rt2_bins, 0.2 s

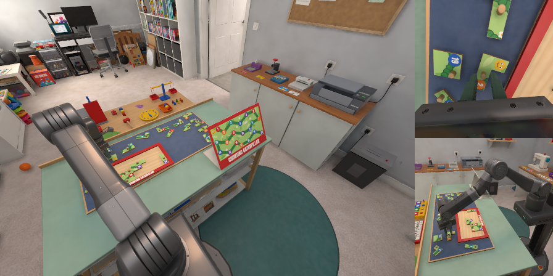R 756 46 806, 0 0 -100, -94 -34 0, 25. Base. Head -38 44. Camera -101 -50 1538, 57 -44 -69, -61 -79 0

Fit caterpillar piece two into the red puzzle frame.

0 129 128 122 128 128 128 198 128 128 128 128 128
